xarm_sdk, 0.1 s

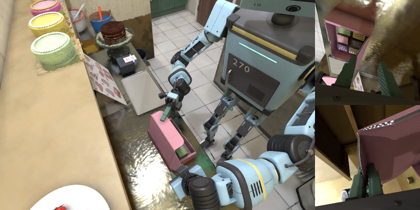R 545 -85 1031, 89 44 -7, -8 1 -100, 6. L 633 130 1017, -9 -57 -82, 100 -5 -8, 40. Base. Camera 773 259 1682, -31 -52 -79, -82 57 -6
right.set_servo_cartesian([545.1, -84.9, 1030.8, -94.1, 2.6, -63.8])
right.set_gripper_position(44)
left.set_servo_cartesian([632.7, 130.2, 1016.7, -174.2, 34.9, 90.6])
left.set_gripper_position(305)
base.move(0.0, 0.0, 0.0)

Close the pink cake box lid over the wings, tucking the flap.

right.set_servo_cartesian([555.8, -87.0, 1037.3, -108.9, 11.2, -65.6])
right.set_gripper_position(132)
left.set_servo_cartesian([632.8, 130.4, 1016.3, -174.2, 34.9, 90.6])
base.move(-0.1, 0.1, 0.0)
